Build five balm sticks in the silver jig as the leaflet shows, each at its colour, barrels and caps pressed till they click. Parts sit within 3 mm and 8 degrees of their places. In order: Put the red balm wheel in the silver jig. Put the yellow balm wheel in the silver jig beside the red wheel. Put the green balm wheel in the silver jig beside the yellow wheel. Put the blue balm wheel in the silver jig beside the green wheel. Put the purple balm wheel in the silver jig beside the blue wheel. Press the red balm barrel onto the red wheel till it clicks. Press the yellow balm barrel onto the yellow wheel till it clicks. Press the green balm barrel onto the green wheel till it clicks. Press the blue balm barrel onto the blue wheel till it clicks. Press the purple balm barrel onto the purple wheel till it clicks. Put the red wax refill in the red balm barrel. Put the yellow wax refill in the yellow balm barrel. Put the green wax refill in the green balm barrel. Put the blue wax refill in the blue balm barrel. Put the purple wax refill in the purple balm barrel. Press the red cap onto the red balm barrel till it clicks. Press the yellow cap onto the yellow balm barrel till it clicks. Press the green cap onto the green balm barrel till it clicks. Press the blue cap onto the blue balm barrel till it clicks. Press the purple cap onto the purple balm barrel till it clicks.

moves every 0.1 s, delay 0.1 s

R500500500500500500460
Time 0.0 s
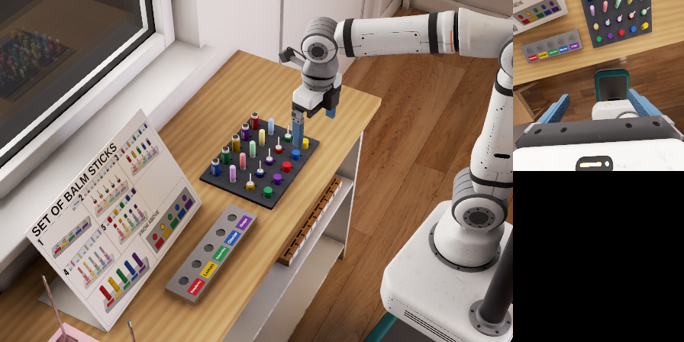C546 R528757529500600501563500578110e618685506

R499504505500500500460
R497510513500500500460
R494518525500500500460
R492525535500499500460
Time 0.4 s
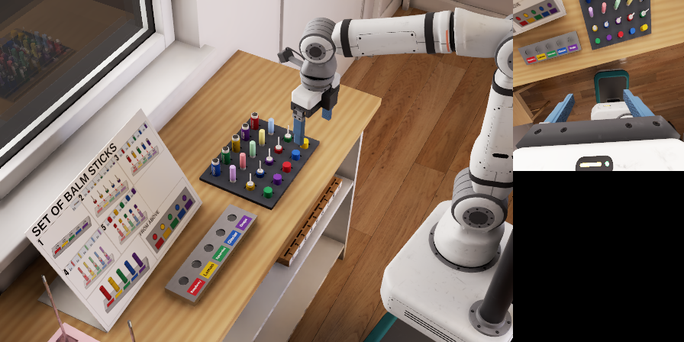C546 R527760533500600501563500578088e616685507

R491530541500498500460
R490532544500497500462
R490533545500496500500
R490533546501495500500
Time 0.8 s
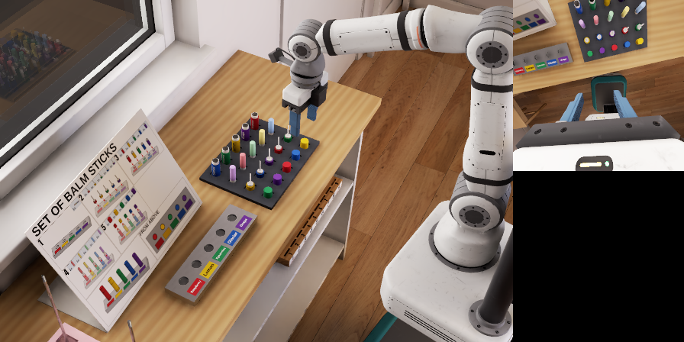C546 R523772550500600500560500580052e606687512

R490533546501495500500
R490533545501496500500
R489533545500496501500
R490534545500495501500
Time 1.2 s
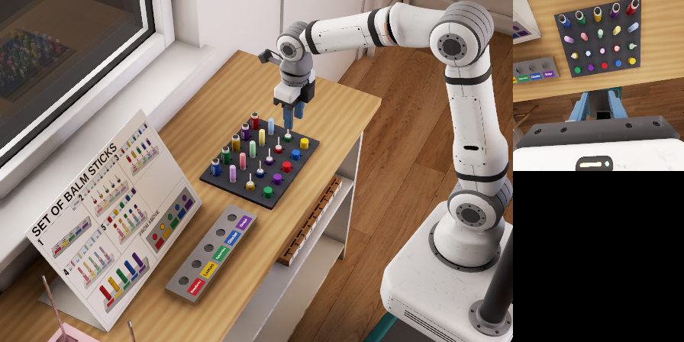C546 R519787569501600500555500584036e592690522

R490535544501496500500
R490537543501496500500
R491538537
R493537530
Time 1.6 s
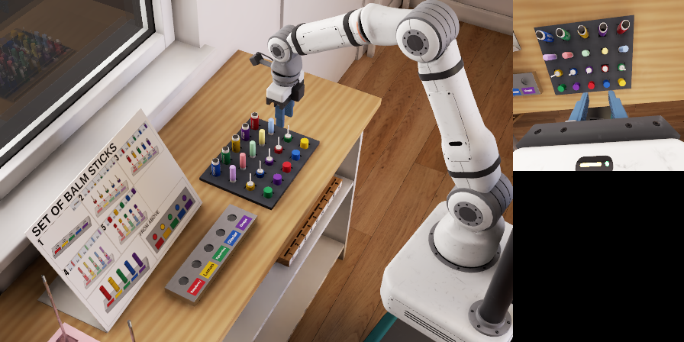C546 R514802587500600499550500587036e580698536

R496533519
R498529508
R500521501
R500512499
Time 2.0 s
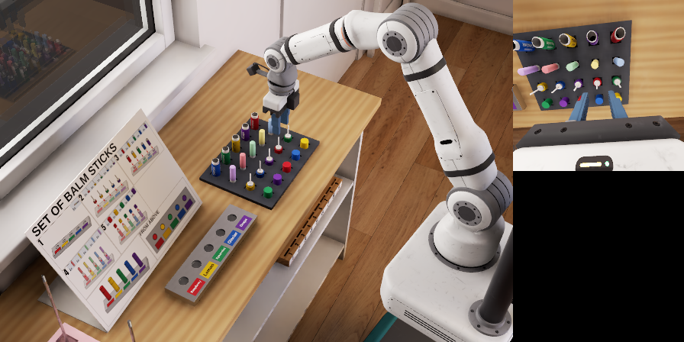C546 R513815594500600500549500587036e573705544

R500506500
hold
hold
hold
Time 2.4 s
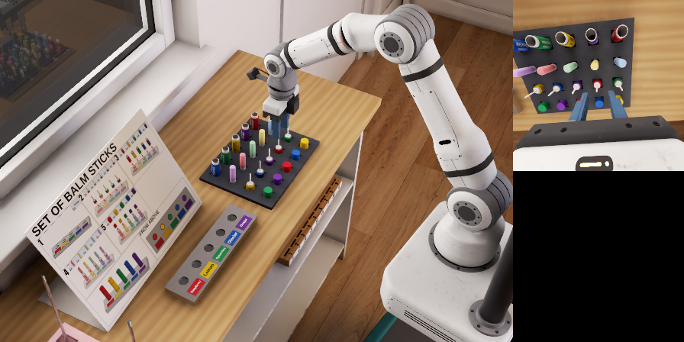C546 R512818594500600500549500587036e572706545

hold
R499510499
R497521499
R497529499
R499531499
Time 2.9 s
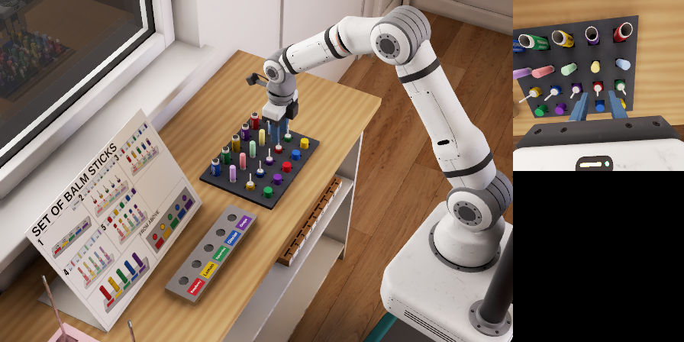C546 R512823594500600500549500587036e570708546

R500525499
R500517500
R500509500
hold
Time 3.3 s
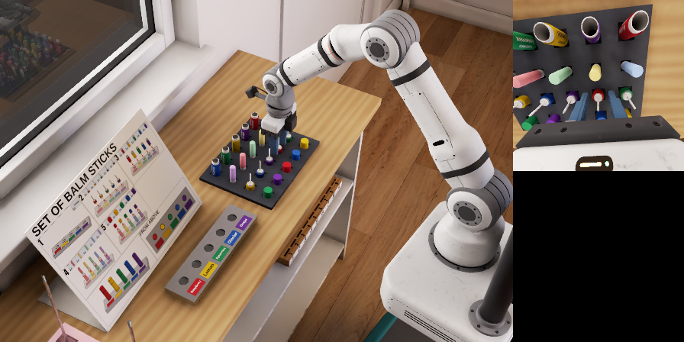C546 R511833594500600500549500587036e566713549

hold
hold
R500499500500500500464
hold
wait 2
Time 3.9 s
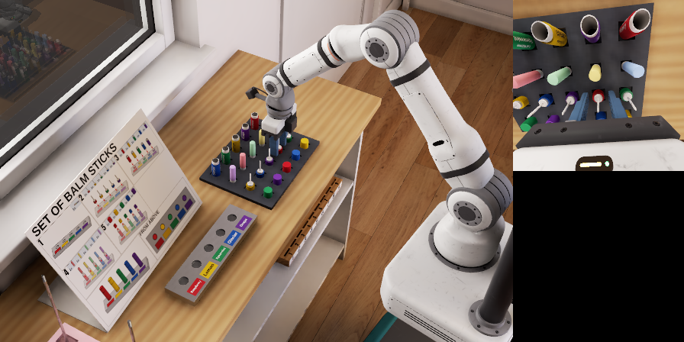C546 R511833594500600500549500587033e566713550

hold
hold
hold
hold
R500491500
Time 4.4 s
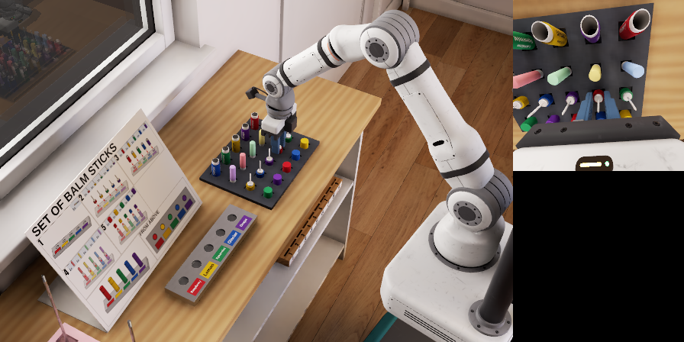C546 R511833594500600500549500587020e566713550

R500479499
R498466496
R495459491
R488463478
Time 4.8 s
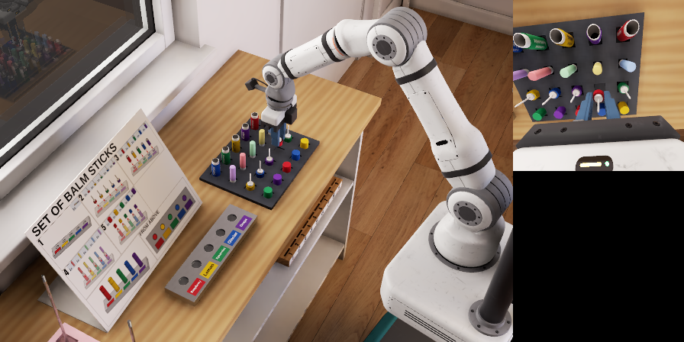C546 R511823593500600500549500587020e569709547

R481472465
R477483456
R475491453
R475496453
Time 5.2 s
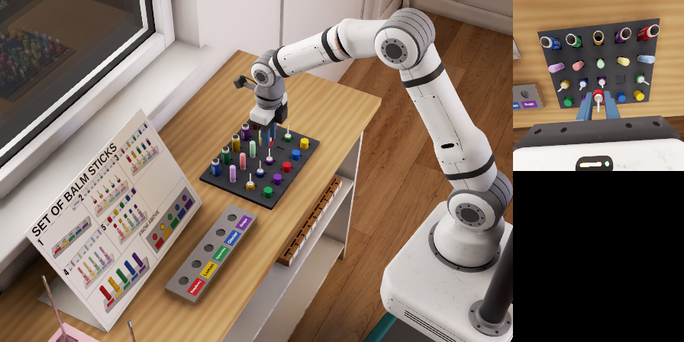C546 R503813577500600500549500587020e570704537

R474499453
R475500452
R475501452
R474501452
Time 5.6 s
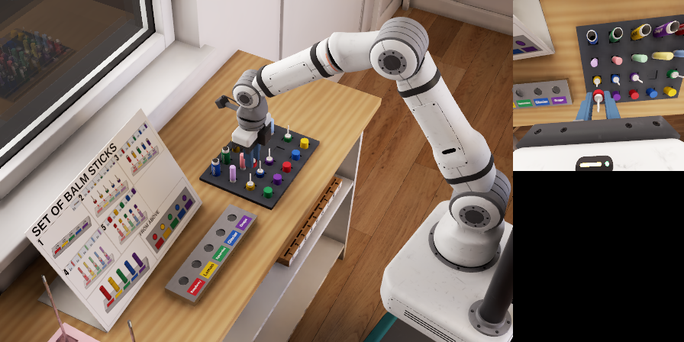C546 R493812557500600500549500587020e566703529

R474500453
R474500452
R475500452500499500500
R474500453
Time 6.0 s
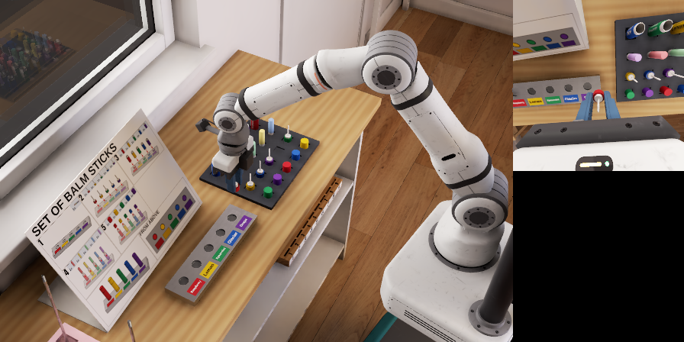C546 R482812537500600500549500587020e561705520

R474500453
R475500452
R475500452
R474501453
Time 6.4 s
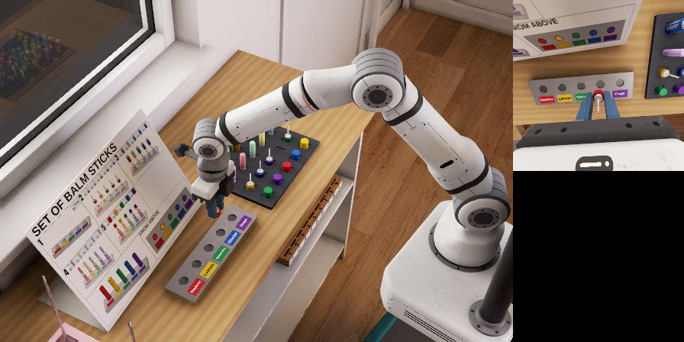C546 R472812516500600501549499587020e554709512

R474502453
R474504453
R475506454
R478513459
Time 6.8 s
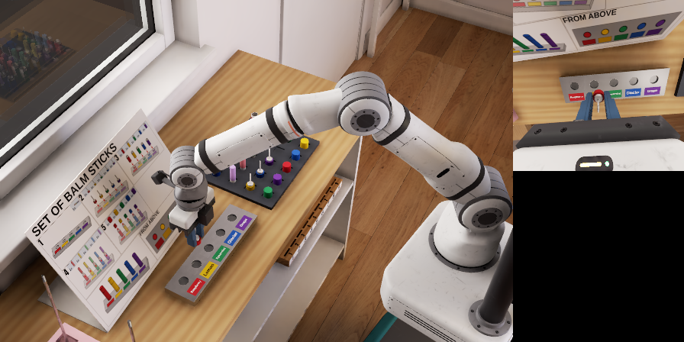C546 R461813496500600501549499587020e547716503

R483520467
R490524482
R496523494
R500517500
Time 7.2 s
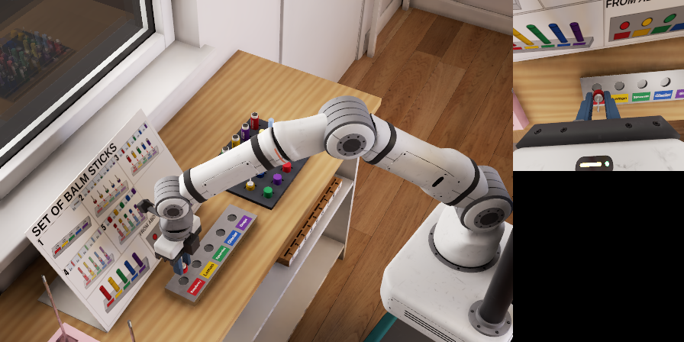C546 R455821485500600501549499587020e540725496

R501511500
R501505500
hold
hold
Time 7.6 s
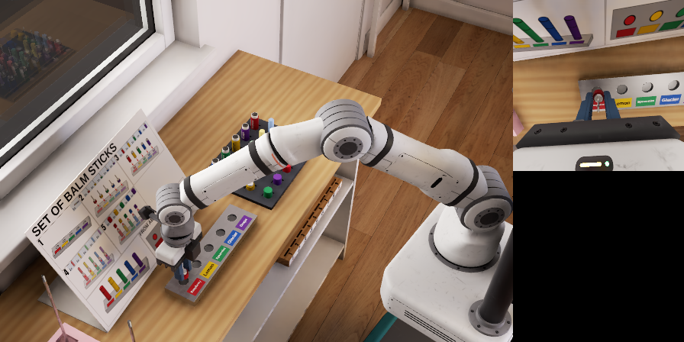C546 R455826485500600500549500587020e538727496

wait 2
R499500498
R498502497
R499505497
R500508499
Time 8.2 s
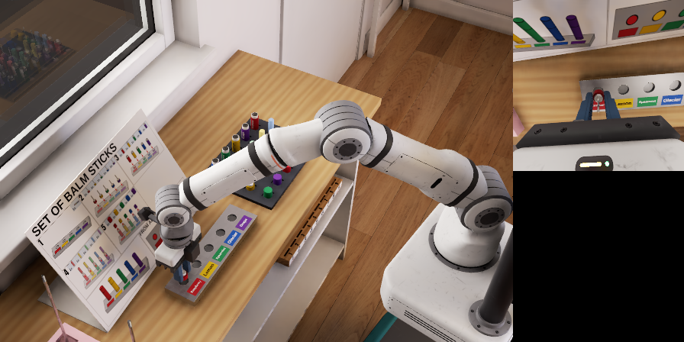C546 R455827484500600500549500587020e538727496

R501509500
R500509500
R500507500
R500505500
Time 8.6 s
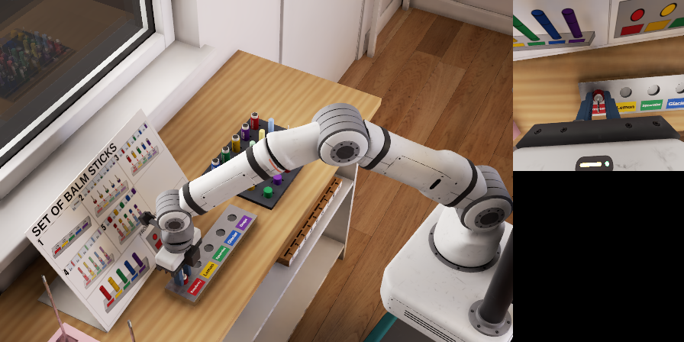C546 R455830484500600500549500587020e537729495

hold
hold
R500501500500500500513
hold
hold
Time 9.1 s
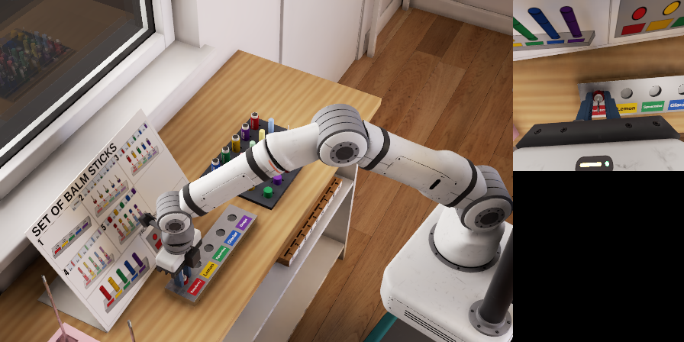C546 R455831484500600500549500587020e537729495

hold
hold
hold
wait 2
R500490500500500500503
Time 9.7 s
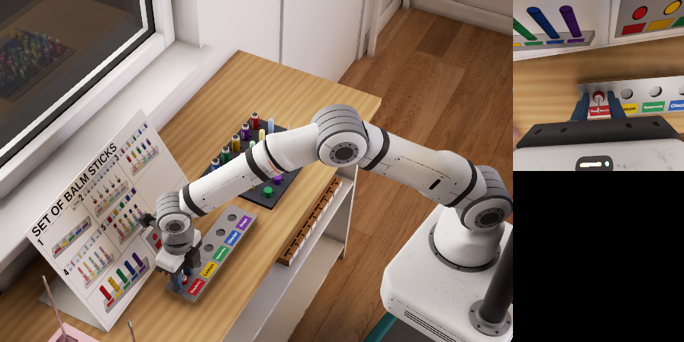C546 R455831484500600500549500587033e537729495

R500478500
R501464501
R502456504
R508456515
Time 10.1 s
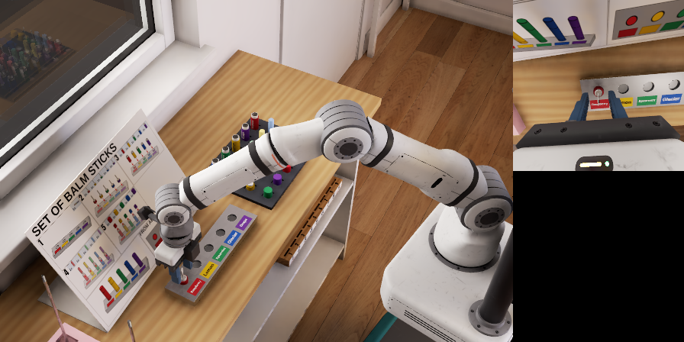C546 R455823484500600500549500587036e539726496

R516464529
R521476541
R524486546
R525494548
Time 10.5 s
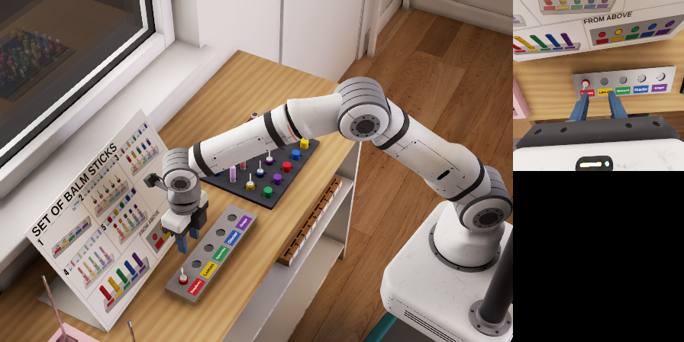C546 R460808495500600500549500587036e547716501

R525498548
R525499548
R525500549
R526500549
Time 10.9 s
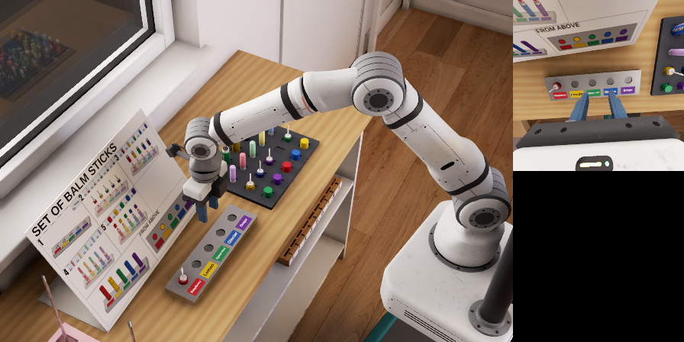C546 R470807515500600500549500587036e555709510

R525500549
R525500548
R525502548
R525504548
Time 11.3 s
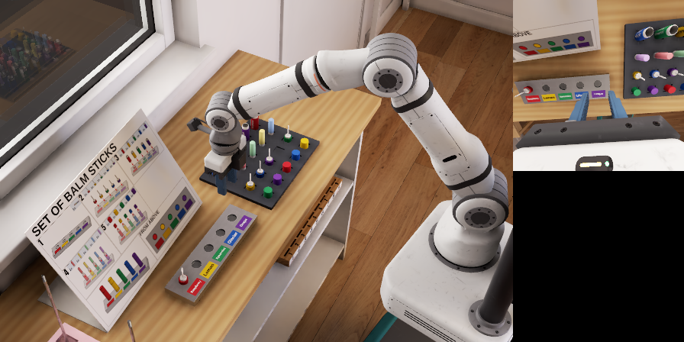C546 R481807536500600500549500587036e561705519

R524507546
R521514539
R516521530
R509523517
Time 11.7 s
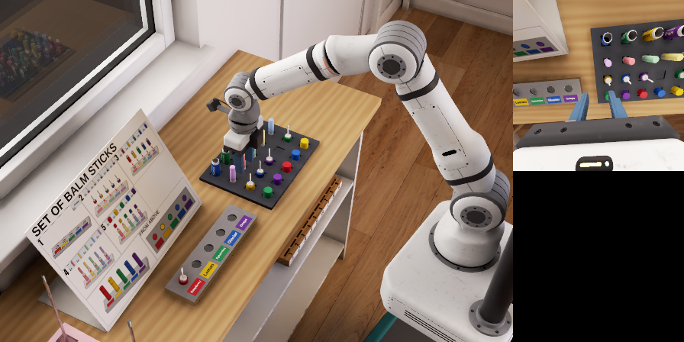C546 R490810555500600500549500587036e565704527

R503521506
R500515500
R500509499
R500504500
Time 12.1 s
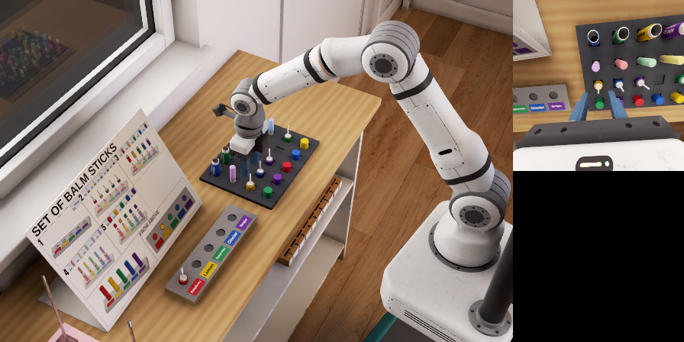C546 R492819560500600500549500587036e563707530

hold
hold
hold
R501508500
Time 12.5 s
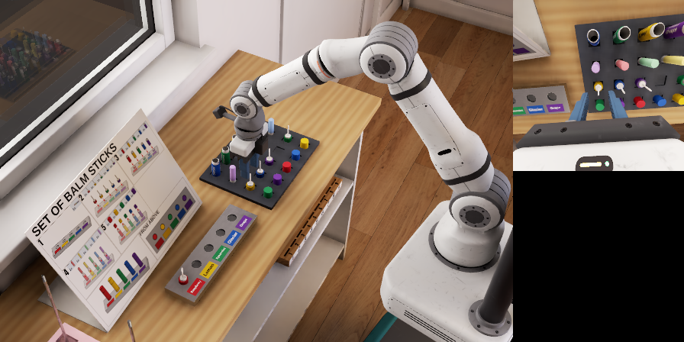C546 R492820560500600500549500587036e562707530

R501518500
R501526500
R500527499
R500522499500501500500
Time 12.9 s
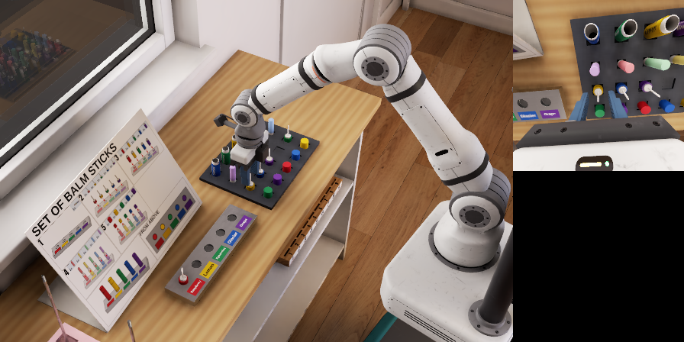C546 R493828560500600500549500587036e559709532

R500515500
R501507500
hold
R500499500
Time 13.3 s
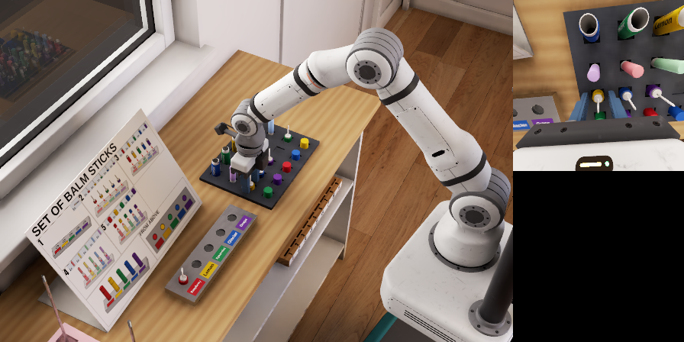C546 R493834560501600500549500587036e556712533

hold
R500500500500500500464
hold
hold
hold
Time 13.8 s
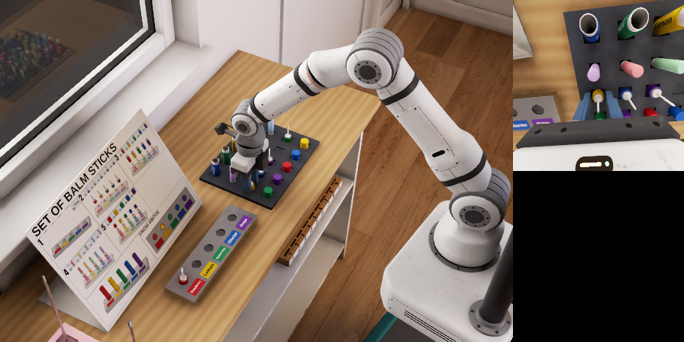C546 R493833560500600500549500587023e556712533

hold
hold
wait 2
R499490499
R498481496
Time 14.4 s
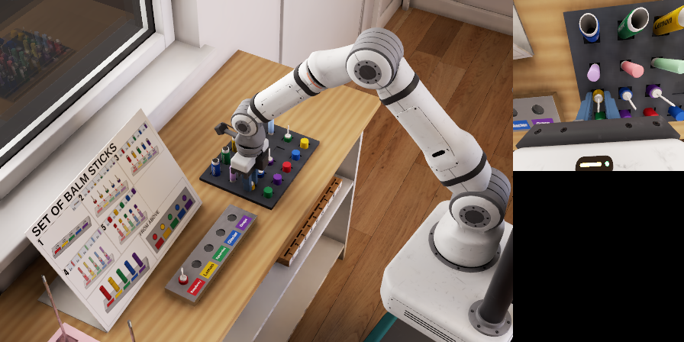C546 R493833560501600500549500587020e556712533

R493474485
R486475472
R480479462
R478484456
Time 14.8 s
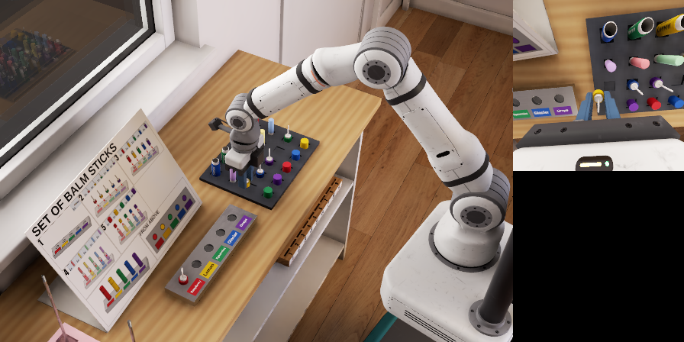C546 R489823551500600500549499587020e559709528

R477489454
R477491453
R476494453
R476494453
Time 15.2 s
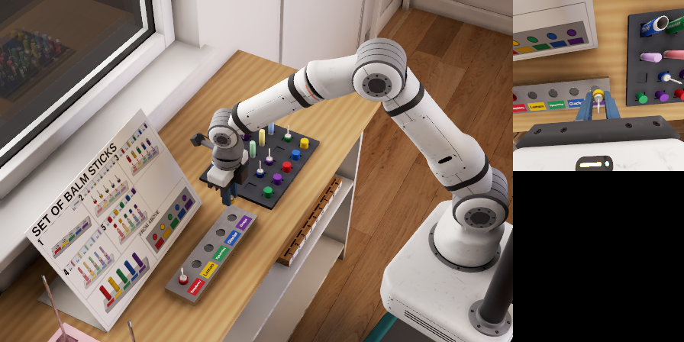C546 R479818532501600501549499587020e556709519

R476495453
R477495453
R476497453
R477501454
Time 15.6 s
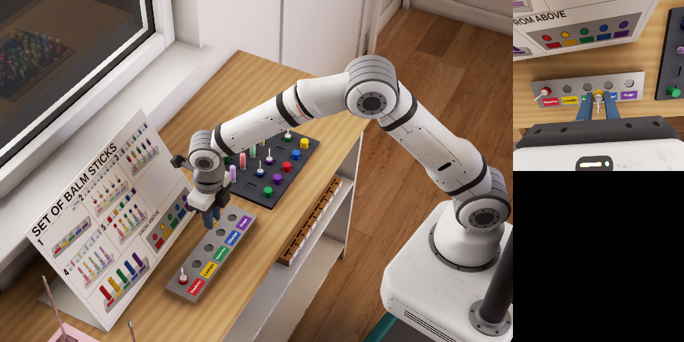C546 R470816512500600500550499587020e551712510

R480509460
R484516469
R491521482
R497522493
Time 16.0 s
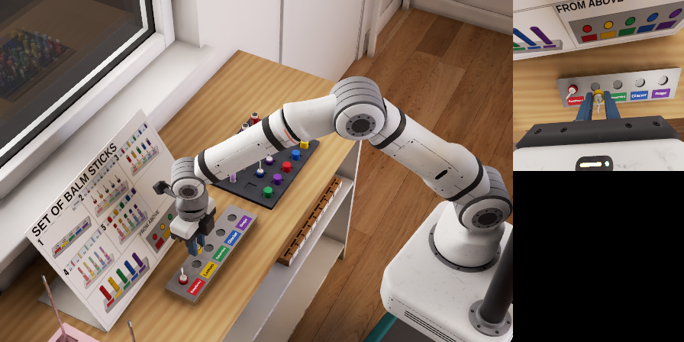C546 R462821496501600500550499587020e545718502

R500517500
R500511501
R500505500
hold
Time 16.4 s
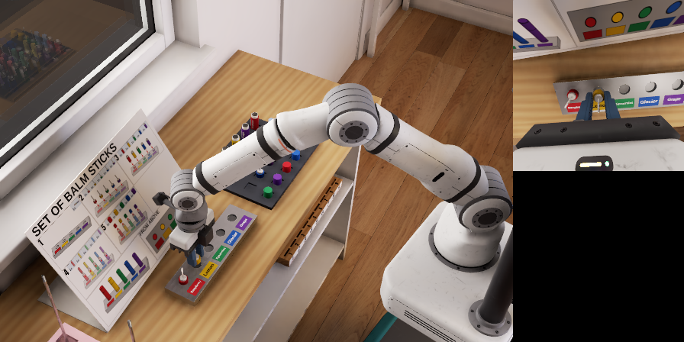C546 R462827496500600500550500587020e542722501

hold
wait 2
R501504500
R501509501
R500510501
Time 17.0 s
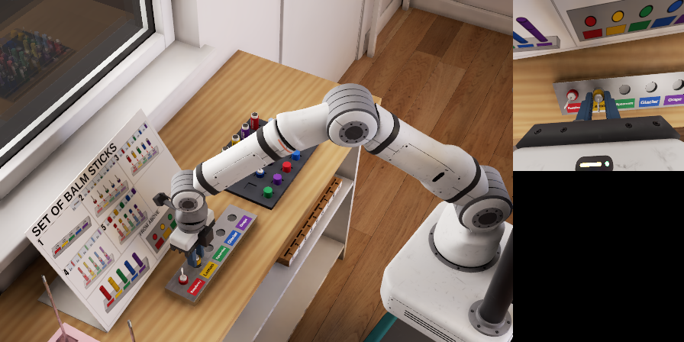C546 R462828495500600500549500587020e542722501

R500508500
hold
hold
R500500500
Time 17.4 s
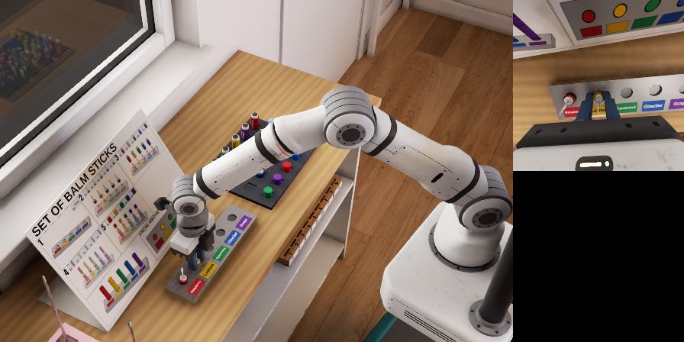C546 R462831496500600500549500587020e541723501

hold
R500500500500500500513
hold
hold
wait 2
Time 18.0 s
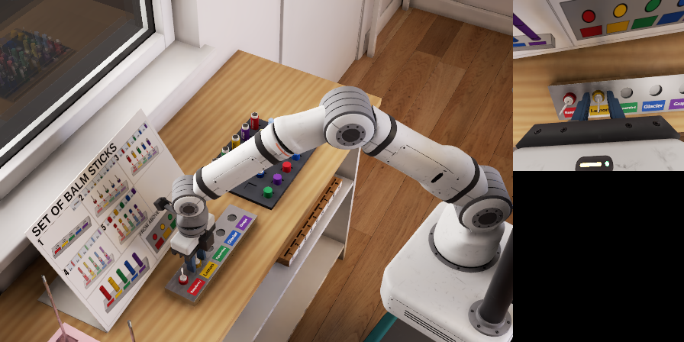C546 R462832496500600500549500587033e541723501

hold
R500490500500500500503
R500478500
R500463501
R502455504
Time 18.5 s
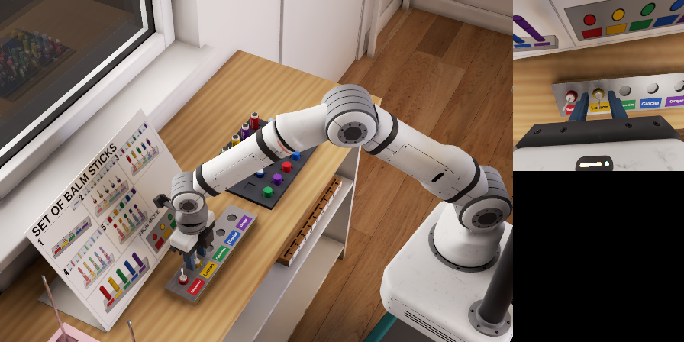C546 R462827496500600500549500587036e542722501

R509456517
R517464531
R523476541
R525487546
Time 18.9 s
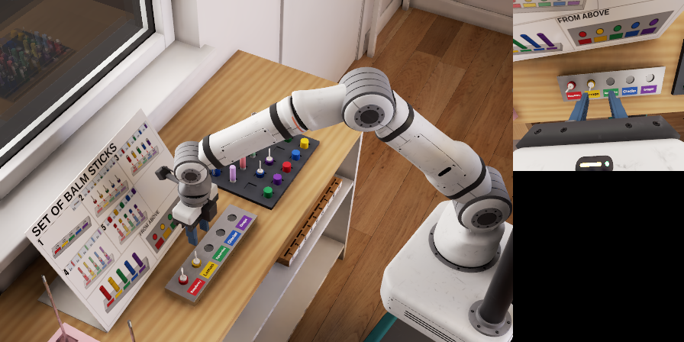C546 R465810502500600500550500587036e550713505

R526494548
R526497550
R527499549
R527500549
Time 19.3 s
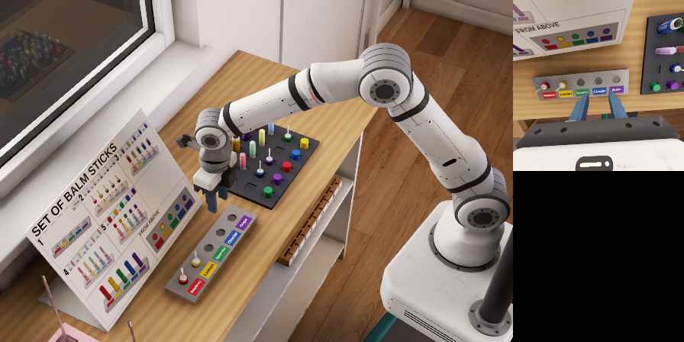C546 R476806523500600500549500587036e558706513

R527500549
R526499549
R526500549
R526500549
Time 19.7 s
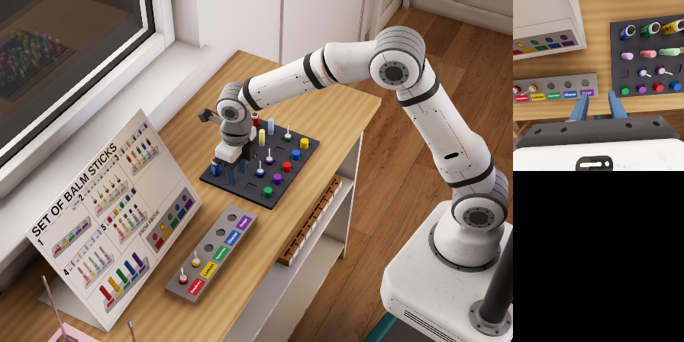C546 R487806544500600500549500587036e565703522

R527500549
R527500549
R526499549
R526499549
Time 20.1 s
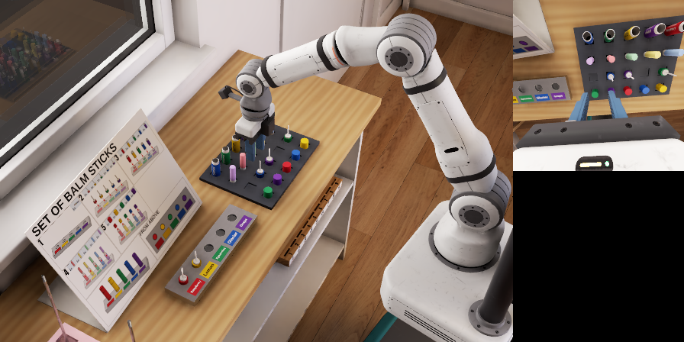C546 R497807565500600500549500587036e570702530

R526500549
R526501549
R526504549
R525507547
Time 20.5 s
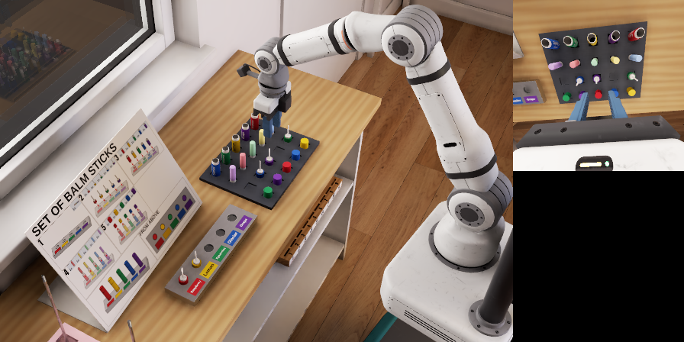C546 R508807586500600500549500587036e574702538

R522513541
R517520532
R510523518
R504522506
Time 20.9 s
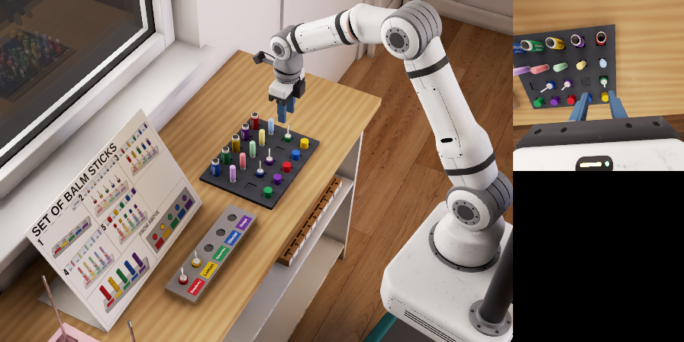C546 R517812603500600500549500587036e575706548

R500516500
R500510499
R500504500
hold
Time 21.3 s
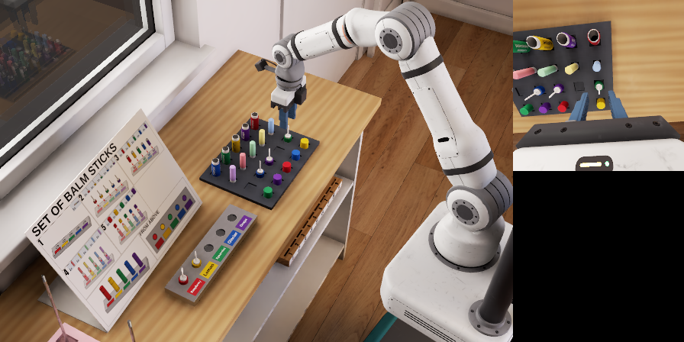C546 R518819605501600500549500587036e573709551

hold
R501509500
R501518500
R501526501
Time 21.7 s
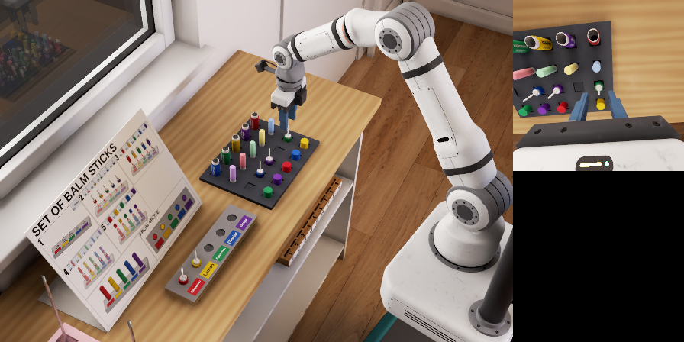C546 R518821605501600500549499587036e573709551

R501527501
R501522500
R500515500
R500507500
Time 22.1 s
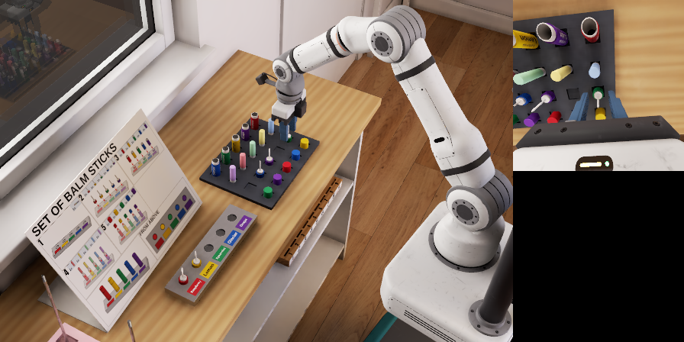C546 R518831605501600500549500587036e570713555

hold
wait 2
R500500500
R500500500500499500464
hold
